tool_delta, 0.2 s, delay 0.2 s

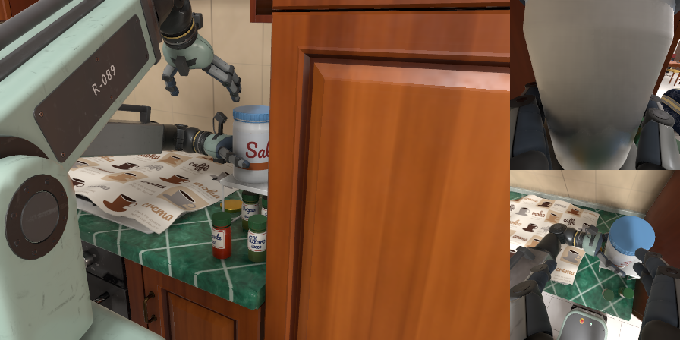R -101 119 803, 16 71 69, 98 -2 -20, 115, tips 0 -67 145, 12 65 147, -12 66 147. L 17 273 860, 85 2 -52, -52 0 -86, 126, tips 0 76 146, 12 -75 146, -12 -74 147. Camera 461, 0 34 94, 100 -1 0

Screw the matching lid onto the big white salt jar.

R500500500500500500501t500499501i500500500m500500500 L507500426500500500500t500500500i500501500m500500500
